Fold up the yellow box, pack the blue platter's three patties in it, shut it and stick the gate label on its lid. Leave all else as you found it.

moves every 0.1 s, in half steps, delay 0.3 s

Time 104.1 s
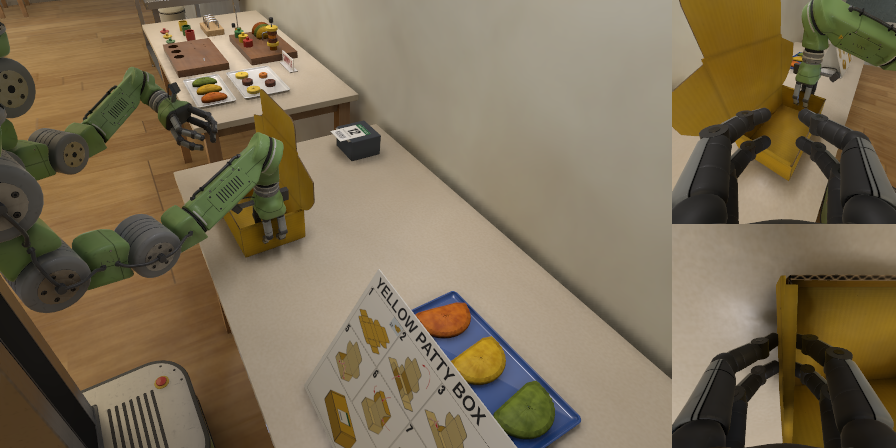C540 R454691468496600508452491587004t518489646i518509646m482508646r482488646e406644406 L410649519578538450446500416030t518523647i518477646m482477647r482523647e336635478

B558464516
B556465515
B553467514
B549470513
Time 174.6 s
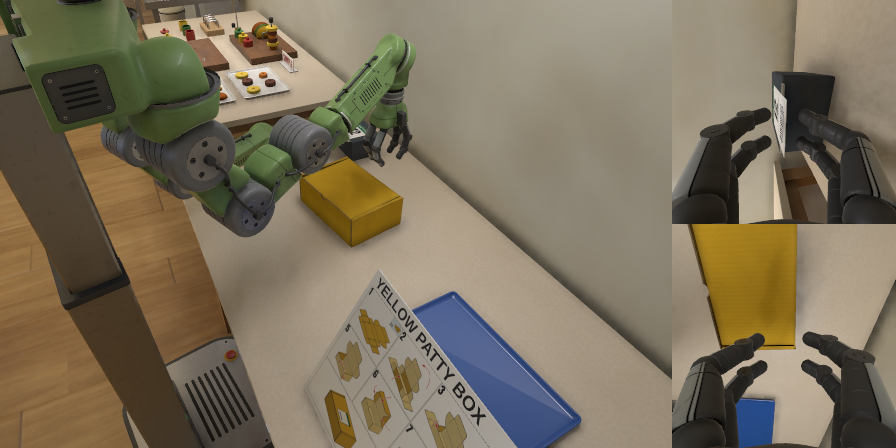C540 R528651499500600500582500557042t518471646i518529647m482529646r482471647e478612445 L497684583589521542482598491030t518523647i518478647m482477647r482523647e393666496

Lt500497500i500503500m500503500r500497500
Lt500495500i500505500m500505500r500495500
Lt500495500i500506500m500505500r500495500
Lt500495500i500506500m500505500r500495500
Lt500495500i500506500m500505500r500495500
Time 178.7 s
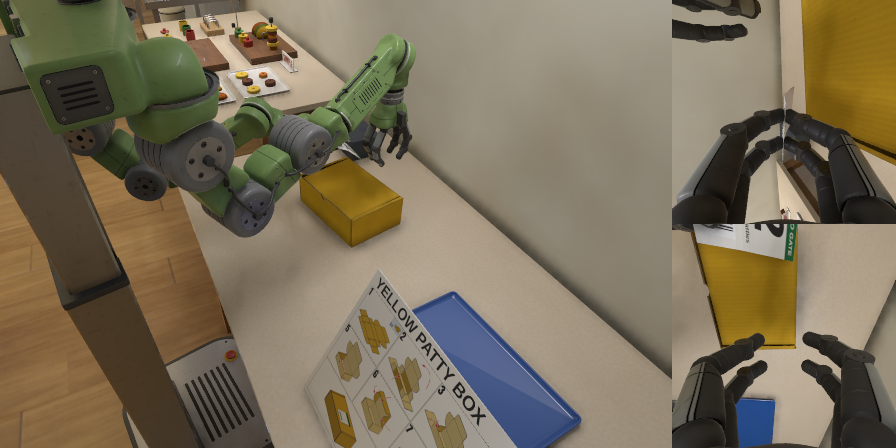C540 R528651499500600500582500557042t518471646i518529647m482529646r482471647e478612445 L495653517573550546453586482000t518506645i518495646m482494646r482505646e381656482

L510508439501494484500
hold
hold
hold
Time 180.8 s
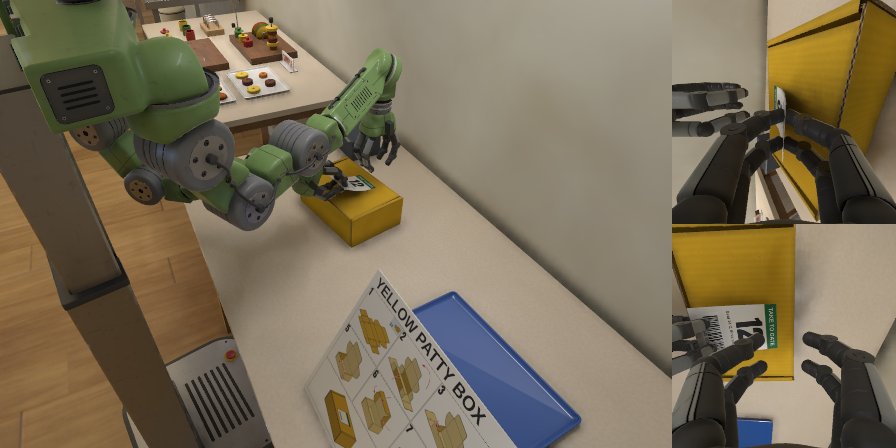C540 R523665511500600499582501557042t518471646i518529647m482529646r482471647e477618451 L498671496571551548458586471000t518506645i518495646m482494646r482505646e381659483

R498524499502500501500
R498518499
R497518498r500502500
hold
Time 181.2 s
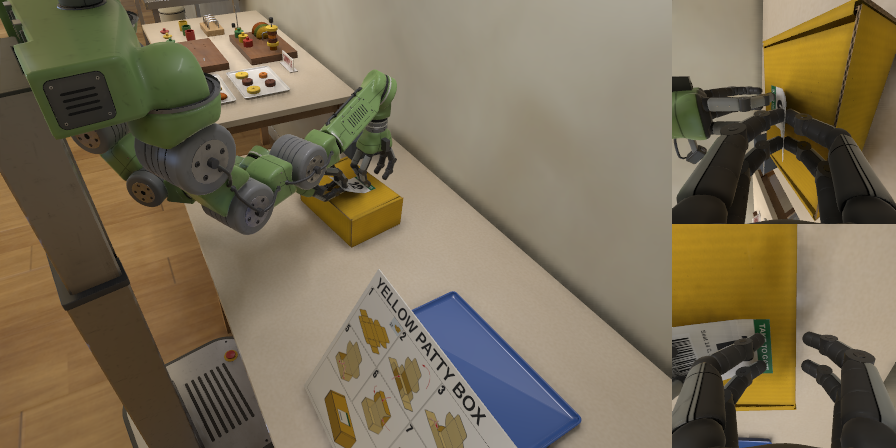C540 R522676512500600500583500557042t518471646i518529647m482529646r482470647e476626451 L498671496570553547456585470000t518506645i518495646m482494646r482505646e382660482

Rr500503501
hold
Lt500489495i500519490m500516492r500484492
L503496502t500496498i500507497m500505498r500494498
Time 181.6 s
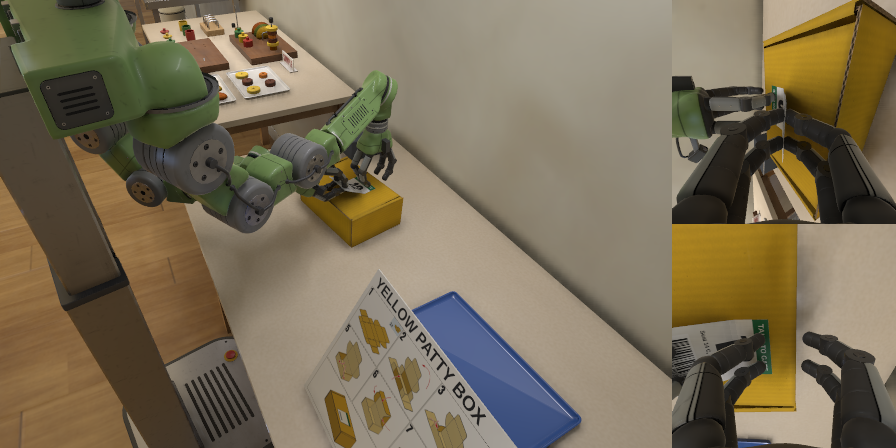C540 R522677512499600500582501557041t518472646i518529647m482529646r482469646e476626452 L498671496570553547456585470000t518506645i518495646m482494646r482505646e382660482

Rt501499501r500504502 L507494505t500501500i500499500m500499500r500501500
L510494507t500501500i500499500m500499500r500501500
L510494507t500502500i500498500m500498500r500502500
Rt500498501 L507492505t500502500i500498500m500498500r500502500
L502492501t500506500i500493500m500494500r500507500
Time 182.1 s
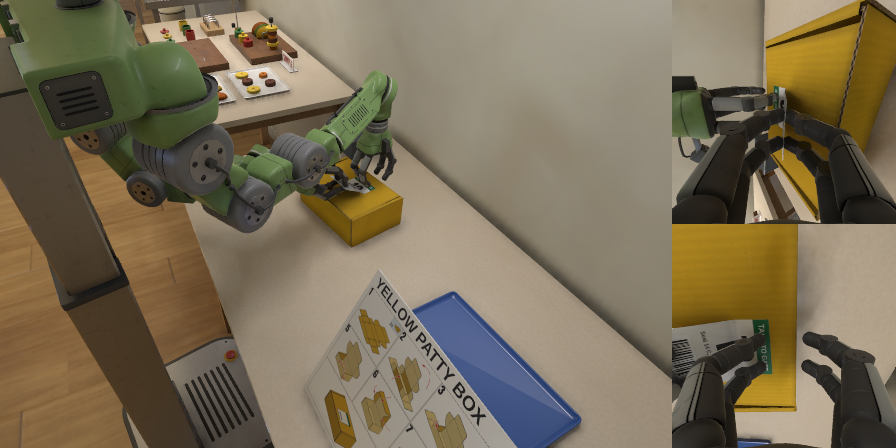C540 R522677512499600499582501557041t518472646i518529647m482529646r482470646e477626452 L499671496571553548457585470000t518506646i518494647m482493646r482506646e383660482

L500492500t500514500i500487500m500489500r500515500
Rr500504501 L500492500t500522500i500483500m500484501r500522500
L498494499t500525499i500482500m500483501r500526499
L495498497t501521499i500488500m500487500r500522498
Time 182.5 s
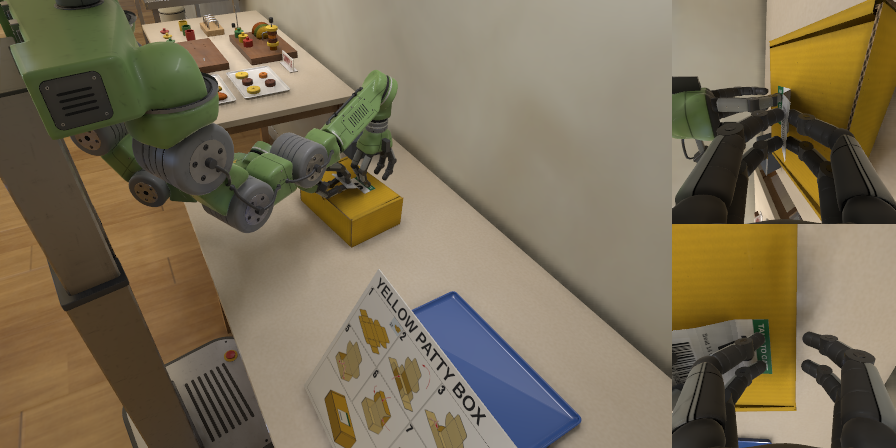C540 R522676512499600499582501557042t519471647i518529647m482529646r482470646e477625452 L500669497570553547456585470003t518510646i518491647m482491646r482509646e384660482

Rr500505501 L490498493t501514499r500515498
L484496489t501505499i500504499m500504499r500504499
L474496482t500489499i500515496m500516496r500485498
Rt499501499r500508501 L465496476t500480498i500524493m500525493r500473495
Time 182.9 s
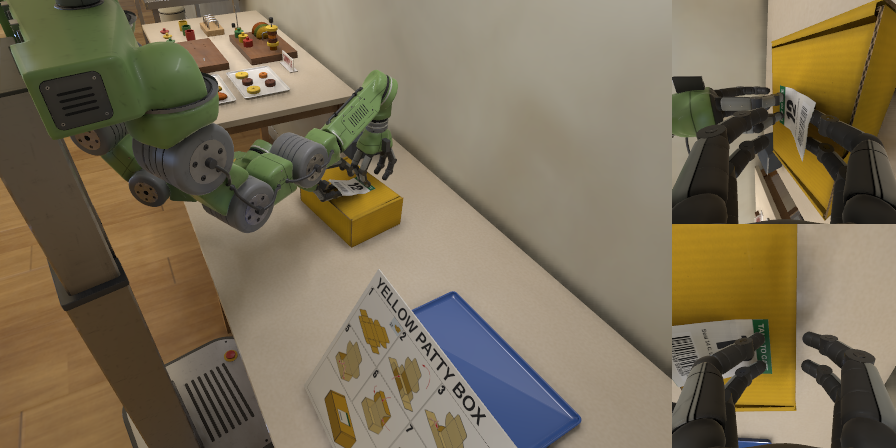C540 R522676512499600499582501557042t519471647i518529647m482529646r482470647e477625452 L500668497570553548457585470048t518537646i518473647m482473647r482535646e384660482

Rr500507501 L459494474t500478497i500520492m500521492r500471493
Rt499501499 L464496478t500484497i500511496m500510496r500479495
Rt500501500 L480500486t500506503i500479506m500478506r500513505
Rr500502501
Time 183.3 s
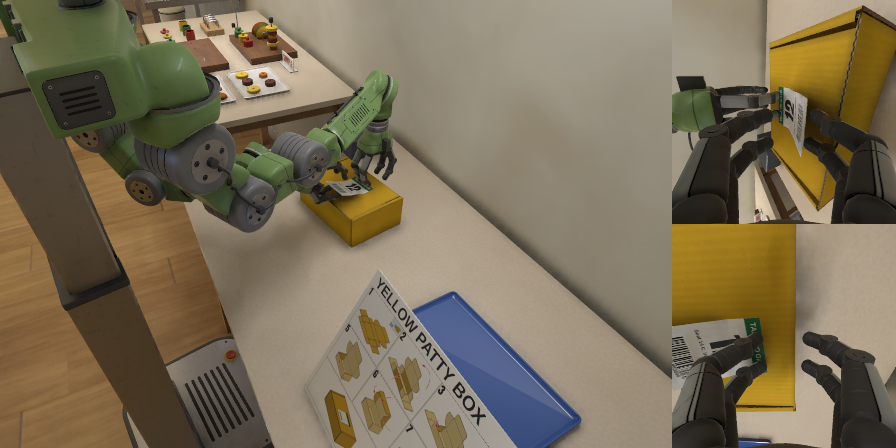C540 R522676512499600499583501556043t519470647i518529647m482529646r482471647e477625452 L496668494571552547457585470032t519531645i518484644m482484643r482527644e381660483

hold
Rr500502501 Lr500508501
hold
Rr500502501 L500500500
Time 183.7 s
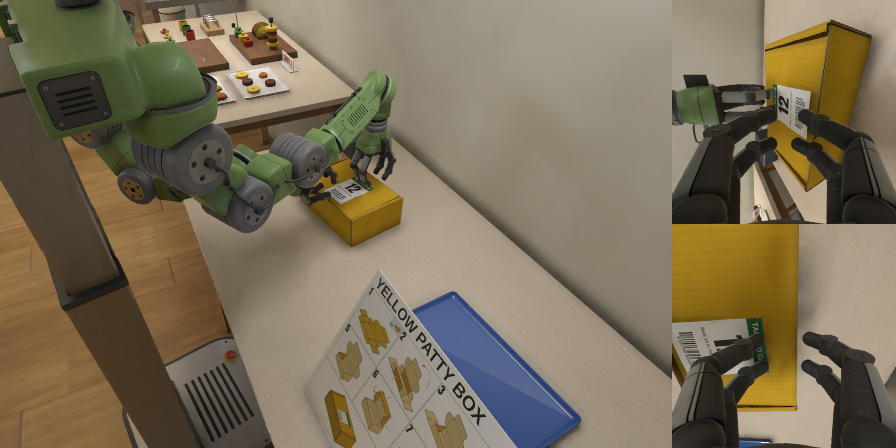C540 R522676512499600499583501556042t518471646i518529647m482529646r482473647e476626452 L490667491571552547457585470022t519523645i518485644m482485643r482517644e377659484

hold
L503502499
Rt501500500r500501501
Rr500501502
hold
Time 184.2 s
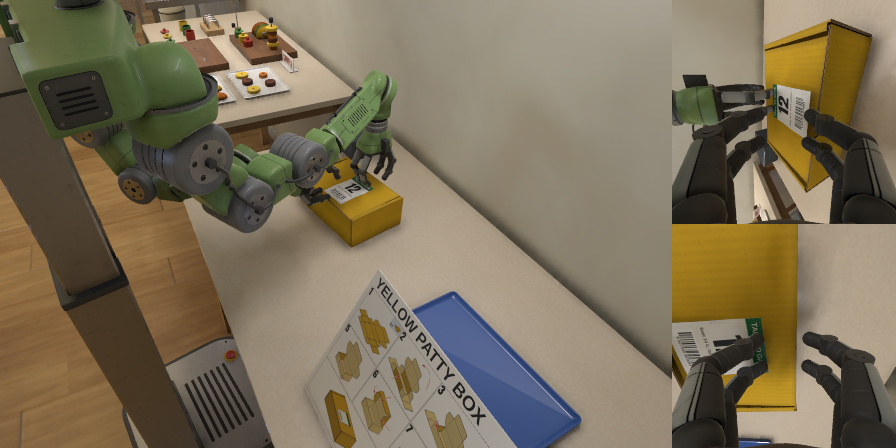C540 R522677512499600499583501556042t518471647i518529647m482529646r482472646e476626452 L491667491571553547457585470043t519530647i518470647m482470647r482530647e378659484

hold
R499494497r500501502 L482474529
R495474494i500499500r500501501 L464452560
R467476477505500496500t499507498i500490498m500491498r500509497 L451450575
R431490455505500493500t499502500i500499500m500499500r500500499 L446458579
R413502443503500495500 L445466581
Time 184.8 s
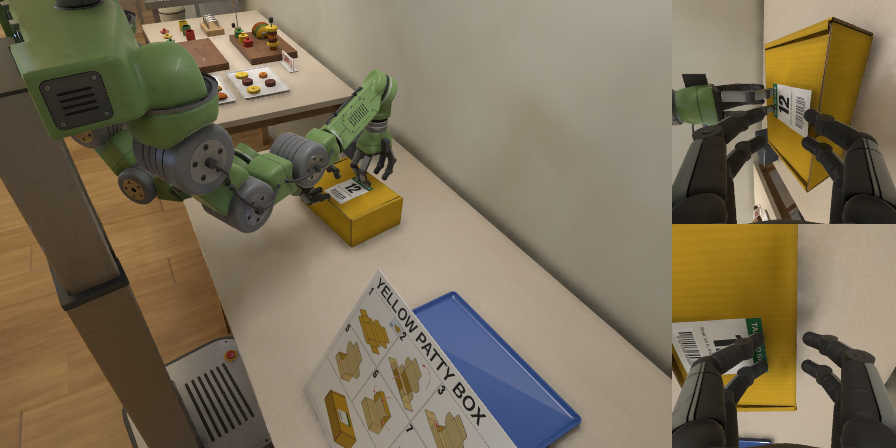C540 R522676512499600499583501556042t519471647i518529647m482529646r482472647e476625452 L490666493570553548456585470044t519530647i518470647m482470647r482530647e376659484

R419504445502500497500 L445472584
R451514466 L448478586
R483522486 L453484582
R500518500 L471492553
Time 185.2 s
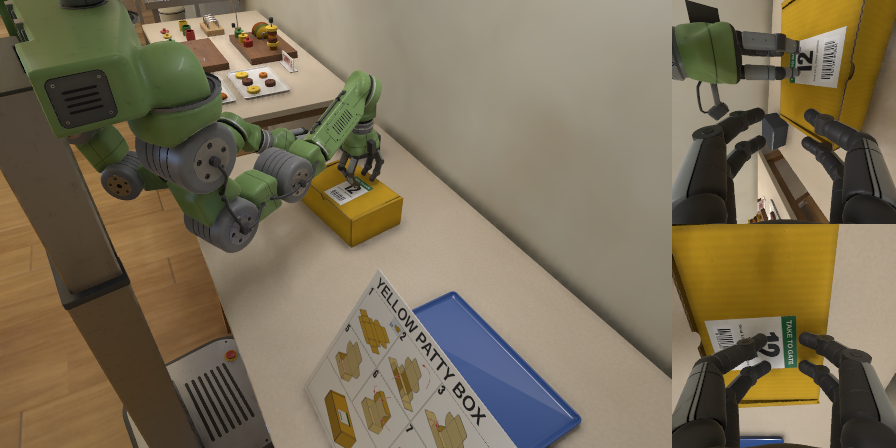C540 R511674505503600502582497556036t518474646i518526646m482526646r482475646e466631442 L479657510571553547456585470044t519530647i518470647m482470647r482530647e365656483

R502510501t500497500i500503500m500503500r500497500 L489498519
R498504499t500495500i500505500m500505500r500495500
Rr500495500
Ri500505500m500504500r500494500
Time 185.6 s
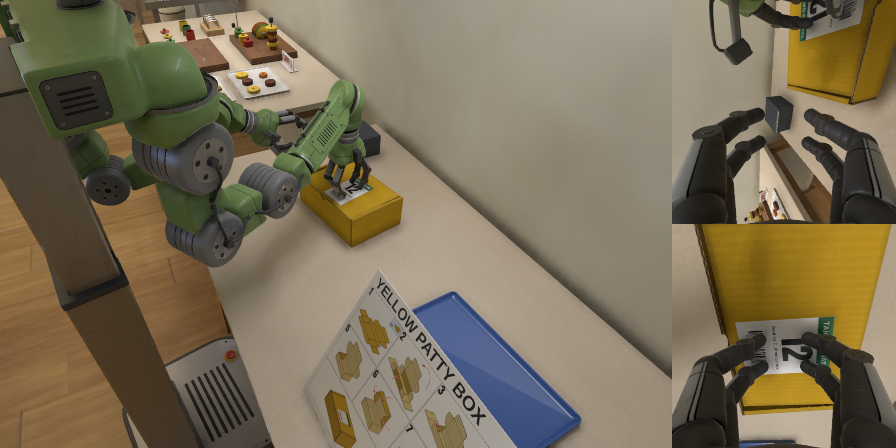C540 R505677501503600503582496556038t518473647i518527647m482527646r482472647e462634437 L470653526571553547456585470044t519530647i518470647m482470647r482530647e360654476

Ri500505500m500504500 L500500500
Rm500503501
Rt500497500i500506501m500505501r500494501
Rt500495500i500508501m500508501r500491501
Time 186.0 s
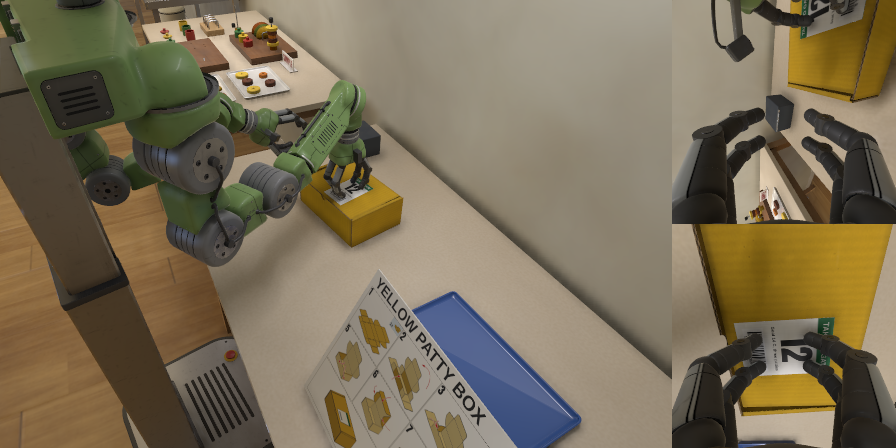C540 R505677501503600502582496556046t518468647i518530646m482531646r482469646e462634437 L470653526571553547456585470044t519530647i518470647m482470647r482530647e360654476

Ri500508501m500510501r500491501
Ri500507500r500492500
Rt500497500i500507500m500508500r500493500
R499506497t500495500i500509500m500510500r500491500
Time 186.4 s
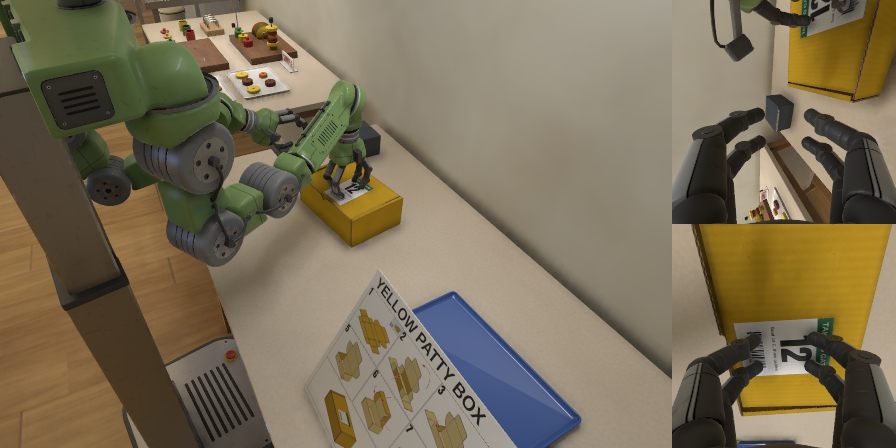C540 R505677501503600502582496556053t518466647i518535647m482533646r482465646e462634437 L470653526570553547456585470044t519530647i518470647m482470647r482530647e360654476

Rm500510500r500492500
Rm500508500
Rt500496500i500506499m500508499r500493499
Rt500494500i500507499m500508499r500492499
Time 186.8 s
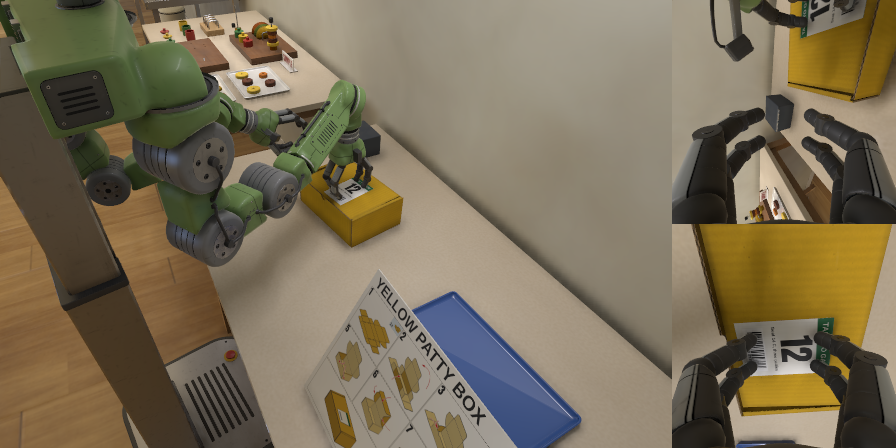C540 R505677501503600502582496556065t518461647i518542647m482541647r482458646e461634437 L470653526570553547456585470044t519530647i518470647m482470647r482530647e360654476

Rr500493500
Ri500505500m500504500
Rt500496500i500506500m500504500r500494500
Rt500495500i500506500m500501501r500493500
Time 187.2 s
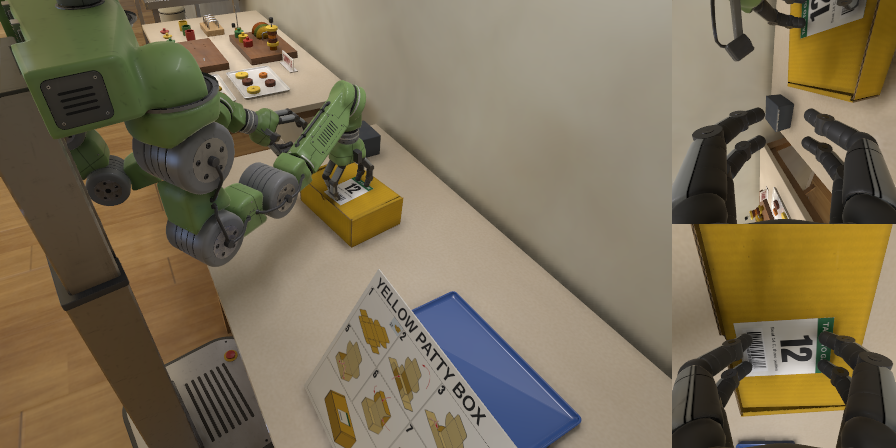C540 R505677501503600502582496556076t518456647i518548646m482550646r482451646e462634437 L470653526570553547456585470044t519530647i518470647m482470647r482530647e360654476

Rm500500501
Rm500499501r500501501
R498502499i500498501m500498501r500505501
R499482497t500502500i500496501m500497501r500504501
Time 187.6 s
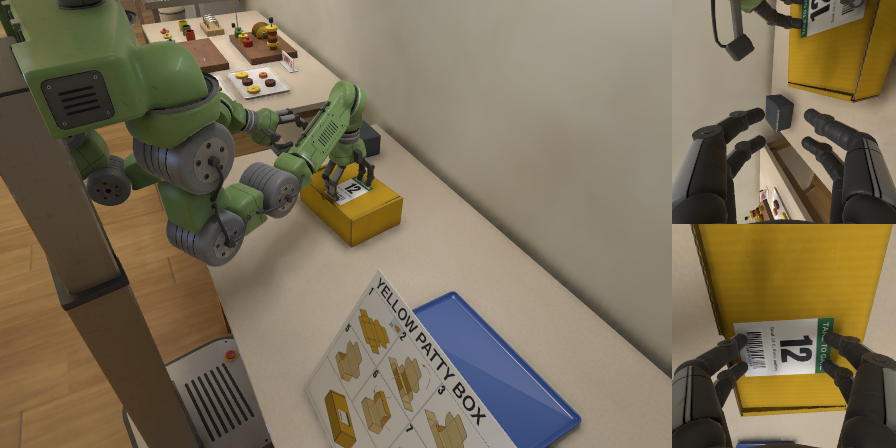C540 R505677501503600502582496556085t518452647i518553646m482554646r482447646e462634437 L470653526570553547456585470044t519530647i518470647m482470647r482530647e360654476

R502460497501500503500t500508500i500486501m500487501r500512501e507484505
R522438489507502507500t500515499i500478500m500479499r500520500
R543430476513506513500t500517499i500474499m500475498r500525499
R559436463514506515500t500493500i500507499m500508499r500494499
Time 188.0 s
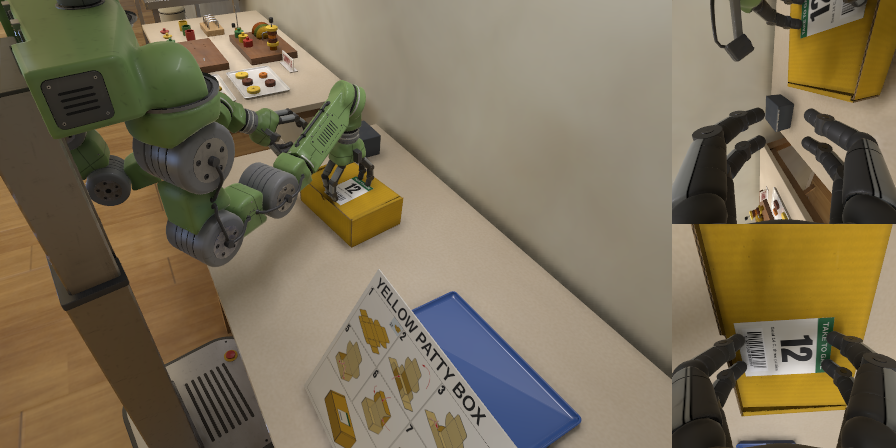C540 R505676501503600502582496556090t518449647i518555646m482553647r482447647e462634437 L470653526570553547456585470044t519530647i518470647m482470647r482530647e360654476

R566448453514504512500i500515500
R571458447512502511500r500483500
R572462445512502508500m500508500
R573468443510502507500
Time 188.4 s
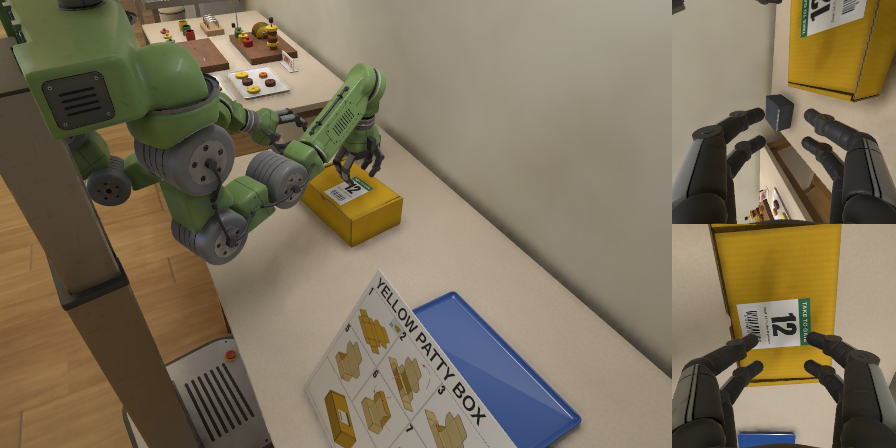C540 R513663497496599510584498554055t518463646i518534647m482533646r482466647e467626435 L470653526571553547456585470044t519530647i518470647m482470647r482530647e360654476

R566472446510502507500
R541482465
hold
hold
